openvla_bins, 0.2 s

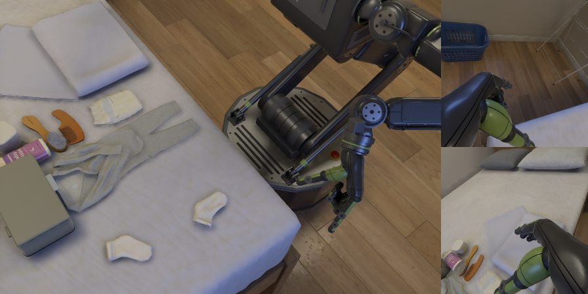R -232 -419 1140, -40 91 14, -81 -42 40, 96, tips 15 -12 123, 21 106 124, 4 106 125, -13 107 122, -28 104 102. L 206 123 945, -75 57 35, -53 -82 21, 72, tips 15 12 123, 15 -106 124, 6 -44 75, -10 -40 66, -21 -39 60. Camera 1015, 7 -57 -82

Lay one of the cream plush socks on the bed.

128 128 128 128 128 128 255 128 128 128 128 128 128 128 128 128 128 128 128 128 128 128 110 130 143 127 143 138 191 128 128 128 128 128 128 128 128 128 128 128 128 128 128 128
